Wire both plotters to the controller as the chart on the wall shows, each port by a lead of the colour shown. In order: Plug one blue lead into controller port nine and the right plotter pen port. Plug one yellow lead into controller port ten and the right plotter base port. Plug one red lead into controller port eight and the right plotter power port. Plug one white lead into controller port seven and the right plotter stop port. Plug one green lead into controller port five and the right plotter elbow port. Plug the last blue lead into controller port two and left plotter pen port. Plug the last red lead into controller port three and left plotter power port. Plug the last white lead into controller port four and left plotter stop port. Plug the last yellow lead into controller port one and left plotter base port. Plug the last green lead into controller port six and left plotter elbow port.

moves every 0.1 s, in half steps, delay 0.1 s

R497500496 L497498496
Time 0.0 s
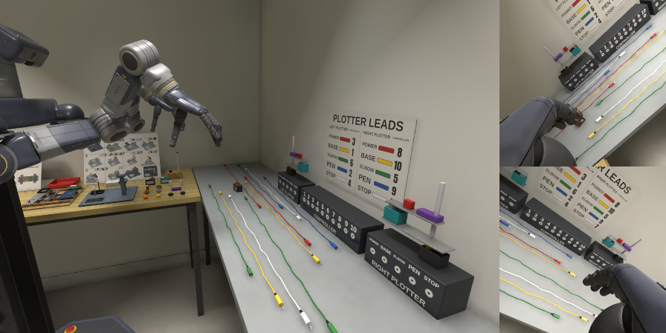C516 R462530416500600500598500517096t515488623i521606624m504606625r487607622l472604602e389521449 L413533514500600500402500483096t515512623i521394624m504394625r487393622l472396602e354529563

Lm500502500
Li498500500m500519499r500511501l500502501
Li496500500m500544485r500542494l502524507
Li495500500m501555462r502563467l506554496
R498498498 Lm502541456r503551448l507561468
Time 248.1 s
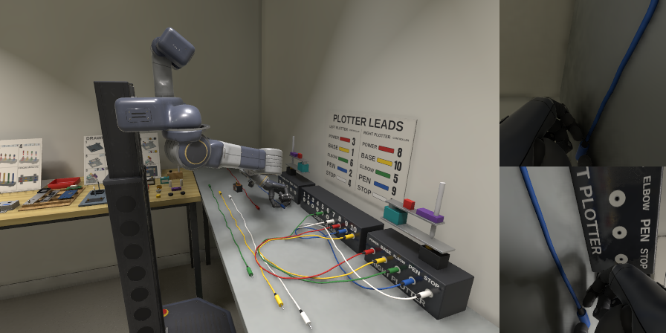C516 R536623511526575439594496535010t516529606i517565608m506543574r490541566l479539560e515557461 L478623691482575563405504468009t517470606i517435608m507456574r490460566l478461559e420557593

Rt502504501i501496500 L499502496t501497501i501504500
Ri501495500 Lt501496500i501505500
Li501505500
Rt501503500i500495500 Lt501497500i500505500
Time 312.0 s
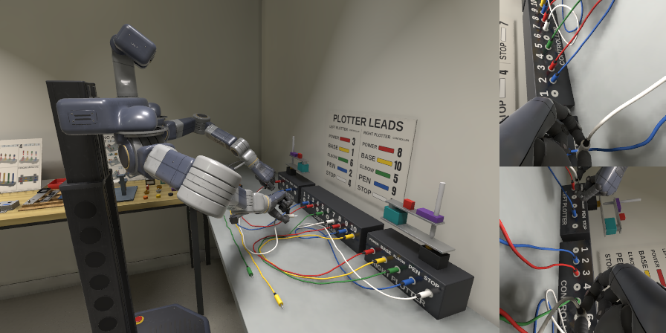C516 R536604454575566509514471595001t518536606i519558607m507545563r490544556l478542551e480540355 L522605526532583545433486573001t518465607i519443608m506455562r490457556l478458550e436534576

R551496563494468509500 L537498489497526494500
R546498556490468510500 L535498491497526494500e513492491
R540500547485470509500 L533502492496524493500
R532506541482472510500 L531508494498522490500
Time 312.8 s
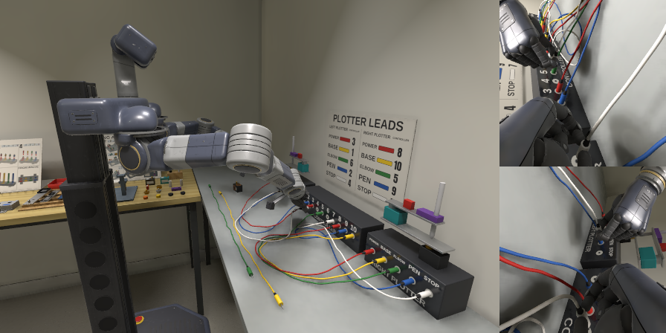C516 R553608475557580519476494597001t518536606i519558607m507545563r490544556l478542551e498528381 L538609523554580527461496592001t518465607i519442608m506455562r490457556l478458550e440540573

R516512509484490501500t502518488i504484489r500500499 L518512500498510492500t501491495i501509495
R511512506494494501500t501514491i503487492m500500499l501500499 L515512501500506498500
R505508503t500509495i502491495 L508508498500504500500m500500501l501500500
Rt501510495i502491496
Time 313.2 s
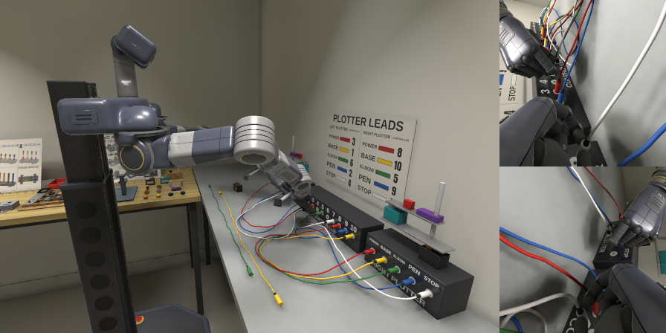C516 R556611477555582514470504595001t518535606i518558607m507545562r490543556l478542551e501526391 L543612523559578522467498594001t517464606i520442608m506455562r490457555l478457550e440549572

hold
hold
hold
hold
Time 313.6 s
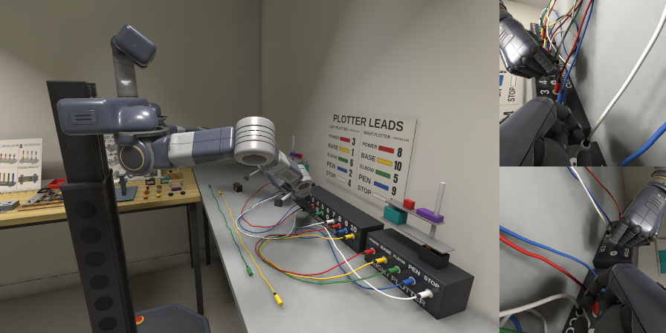C516 R556611477555582514470504595001t518536607i519558608m507545562r490543555l478542550e501526391 L543612523559578522468498595001t517465606i519442608m506455562r490457555l478458550e440550571

R497500496
L497496496
hold
hold
hold
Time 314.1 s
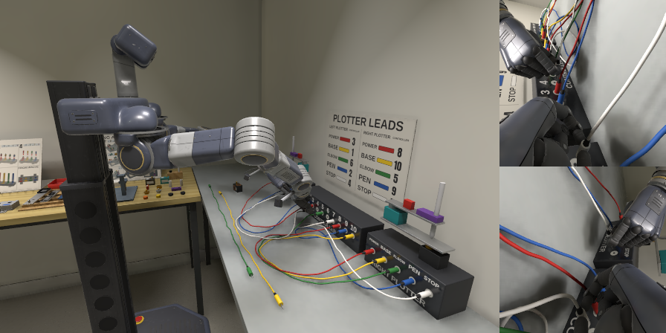C516 R556611477555582514470504595001t518536607i519558608m507545562r490543555l478542550e501526391 L543611522559578522468498595001t517465606i519442608m506455562r490457555l478458550e440550571

R505498503502500498500 L506500501502502500500e511504492
R511498506 L513500502502504500500e514506489
R513498504 L513500502
R511498502 L509500502
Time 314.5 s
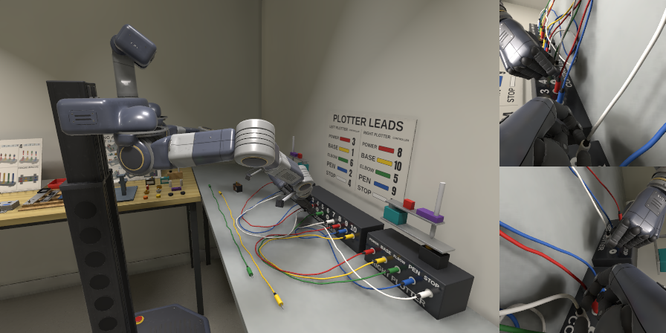C516 R558611478556582515470503595001t518536607i519558608m507545562r490543555l478542550e501527391 L545612523559578521469497595001t517465606i519442608m506455562r490457555l478458550e441550571

R509496502i501491495m500500501l500500501 L506498501
R507498505t501513493i501489493 L506498501
R507500505t501511494i501490494 L507498503
R507500503i502491495 L509498504t501489495i501511493r500500501l500501501
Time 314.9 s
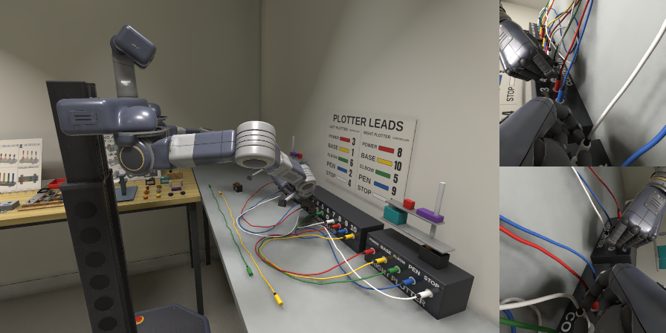C516 R560611478556582515470503595001t518535607i518558608m507545563r490543555l478542551e502528392 L546612523559578521469497595001t518465606i519442608m506455562r490457555l478458550e442551569

Rt501513493i502489494 L507498505t501487493i502513491
R504500501t501515492i502488493 Lt501485491i503515490
Rt501517490i503486491 Lt501483489i503516489
Rt502519489i504484490 Lt501481488i504517488
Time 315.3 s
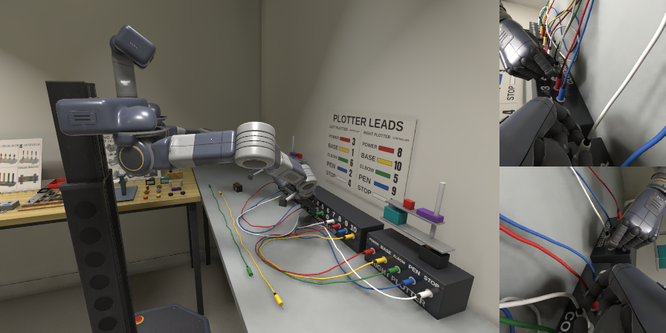C516 R560611478556582515469503595001t518535607i518558608m507545563r490543555l478542551e502529393 L547611523559578521469497595001t519465607i518443608m506455562r490457556l478458551e443552569

Rt502521486i504482488 Lt501480487i504518487
R504500501 L502500502
R506500501 L503498504
R508502500 L505498505
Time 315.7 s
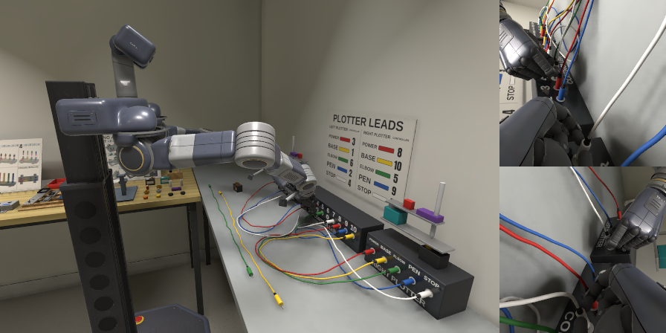C516 R560611478556582515469503595001t518535607i519558608m507545563r490543555l478542551e502529393 L547611523559578521469497595001t519465606i519443608m506455562r490457556l478458551e443552569

R511502502 L507498507
R513502502 L510498508
R515502501 L510500508500500500500
R516502501
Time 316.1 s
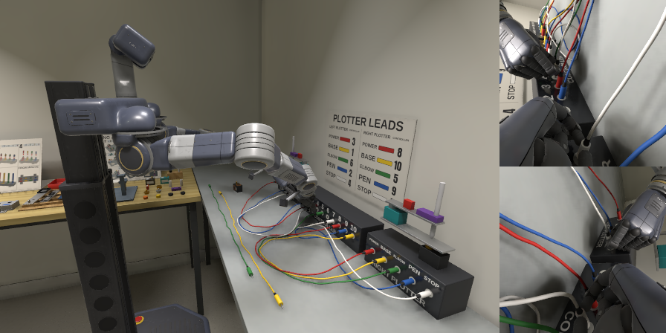C516 R560611478555582516469503595001t518535607i519557608m507545563r490543555l478542551e502530393 L548611524559578521470497595001t519465607i519443608m506455562r490457556l478458551e443553568

R513502502500504498500
hold
hold
hold
R513504504
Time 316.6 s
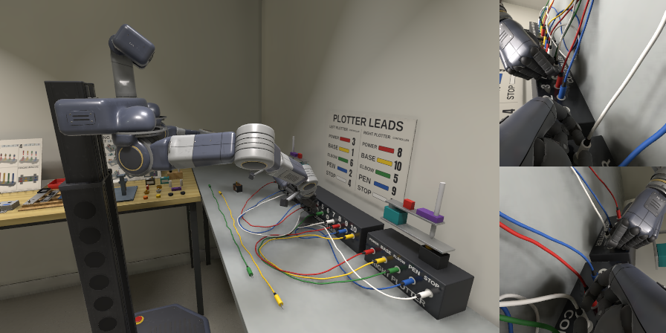C516 R561611478556582515469503595001t518535607i519557608m507545563r490543555l478542551e502530393 L548611524559578521470497595001t519465607i519443608m506455562r490457556l478458551e443553568

hold
hold
R515504503
hold
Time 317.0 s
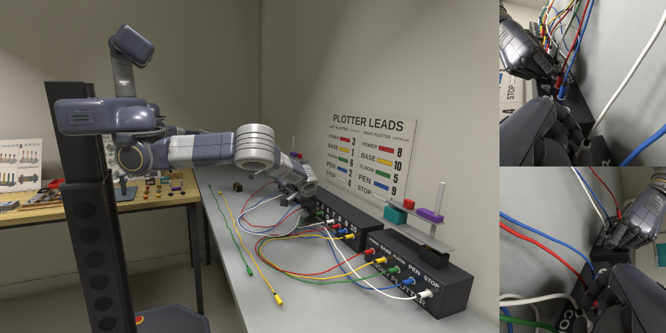C516 R561611478555582515469503595001t518535607i519557607m507545563r490543555l478542551e502530393 L548611524559578521470497595001t519465607i519443608m506455562r490457556l478458551e443553568

hold
R506502501500500500500t501517490i502486492 L502500502t500484490i503514491
R498500498t500506497i501495498 L498500498500500502500t500494497i501505497
R491502498t500499500i500501500 L491500498500500508500t500501500i500499500
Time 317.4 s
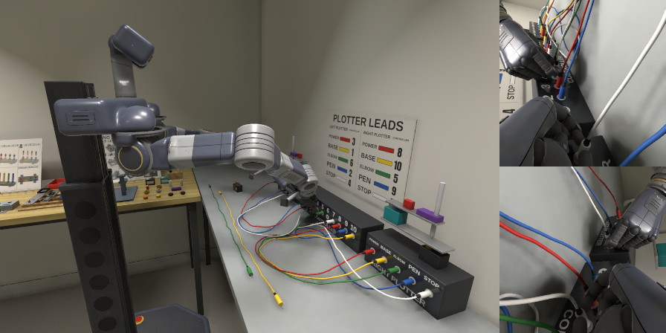C516 R561611478555582516469503595001t519535607i519557607m507545563r490543555l478542551e502530393 L548611524559578521470497595001t519465607i518443608m506455562r490457556l478458551e444553568

R485504497t500497500i499502500 L485500497496500513500t500502500i500498500
R479506496498502502500t500496501i499504499 L476500492495500515500t501504500i500497500
R476508494 L472500493495500515500t501503500
R483506495t501498500 L481498496496500509500i500498500
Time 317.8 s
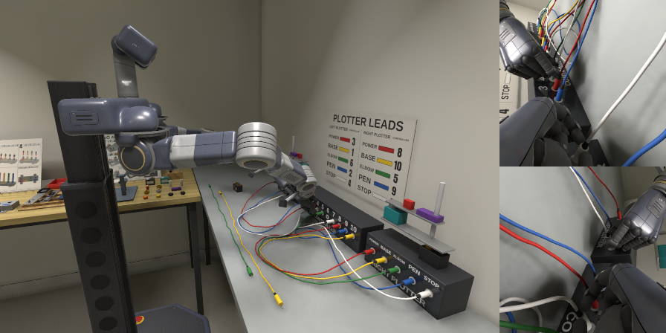C516 R560611478555582515470503595003t518533607i519557607m507545563r490543555l478542551e502529392 L547612523554582520470497595004t518467607i518441608m506455562r490457556l478458551e444551568

R491502498498500500500i499503501 Lt499500500i499498500m500501505r500502503l501501504
L498500500500500502500m500502507r500501503l500501503
Rt501499499i500503501m500499503r500498502l500499502 Lm500501508r500502506l501502506
Rt501500499m500499506r500499504 Lt499500500m500500506r500500504l500500503
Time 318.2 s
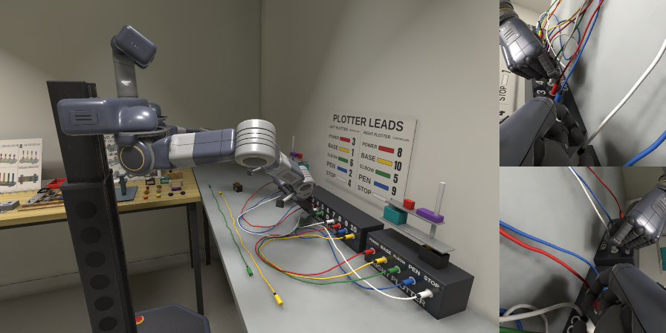C516 R557612477554583514470504595007t518531607i518560607m507545563r490543555l478542551e501528392 L543612522548586518470497595006t518468607i518438608m506456567r490458559l478459554e444551569

Rt500505499i500498501m499499511r500497510l501497508 Lt499496500i500504500m500500505r500501506l501501505
Rt500505500i500496501 Lt500495500i501505500
Rm500500505 Li501505500r500501503
R498500500t500503500i501495500 Lt500498500i501505500
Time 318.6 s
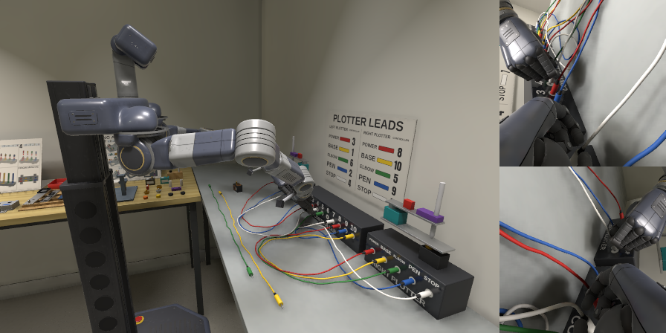C516 R557612477554583514470504595004t518533606i518560608m506543571r490541562l478540556e501527392 L543612522548586518470497595004t517467607i518439608m506457573r490459564l478461558e444551569

Ri501495500 Li501505500
Rt500502500i501495500 Lt499499500i500505500
Rt500497500i500495500 Lt500498500i500501500
Rt500502498i500496498 Lt501494496i501507496m500500499r500500499l500500499
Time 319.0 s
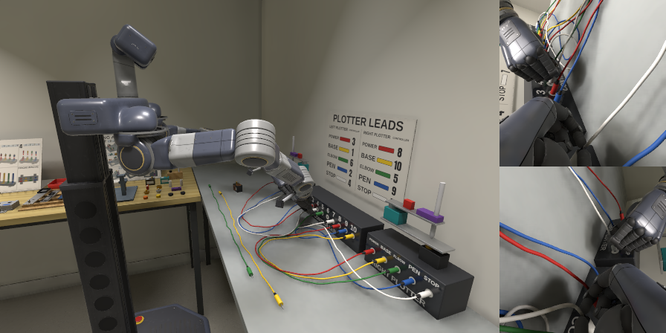C516 R557612477554583514470503595000t517536607i519554608m507543574r490540566l479539559e501528392 L543612522548586518470497595000t518464607i519446609m506457574r490460566l479461560e444551569

Rt502512494i502489493m500500498r500501498l500500498 Lt502485491i503515490m500500497r500500497l500500497
Rt503520488i504484487m500500497r500500497l501500497 Lt503480486i505520485l501500497
Rt503521487i504482486m500500497 Lt502481488i504519487m500500497r500500497
R504498501t502517490i503485489m500500497r500500497l501501497 L504498501t502486492i503514491m500500497r500500497l501499497
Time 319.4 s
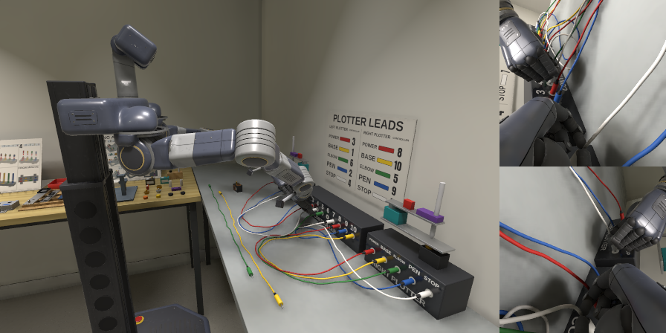C516 R557613477554583514470504595000t517536606i519552608m507543573r490540565l479539558e501528392 L543612522548586518470497595000t518463606i519447608m506457572r490460564l479461558e444551569

R511496502t501511494i502489493m500500497r500500497 L509496502t501491495i502510494m500500497
R517496503t501510495i502491494m500500497l500500498 L513496506t501489494i502511493m500500497r500500497e509496492
R523496504t501512494i502489493m500500497r500500497l500500498 L518498511t502487492i503513491m500500497r500499497l500500498
R529496502t502514493i503487492m500500497l500500498 L523498512t502484491i503515490m500500497l500500498
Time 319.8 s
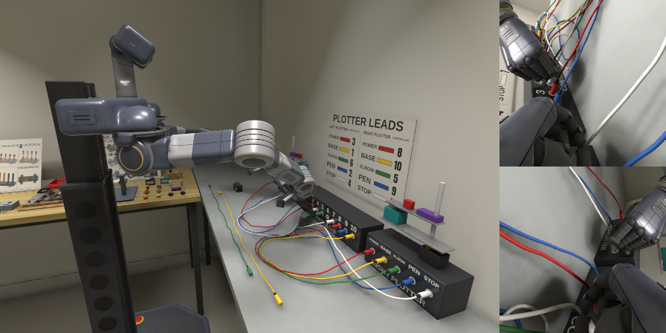C516 R558612478554583514470503595000t518537605i519552607m507544569r490540561l479540555e502529393 L544612522548586517471497596000t518462606i520448608m506457568r490460560l479460554e445551568

R533496502t502516491i503485490m500500497r500501497l500501498 L527498513t501483490i503517488m500500497r500499497l500500498
R535498501t502518490i504484489m500500497l500501498 L527498515t501481489i504518487l500499498
R535496501t502519489i504482488 L526496517i504519486m500499498r500499498
R535496501i504482488m500501498r499501499l500501499 L526496517t501481489l500499499
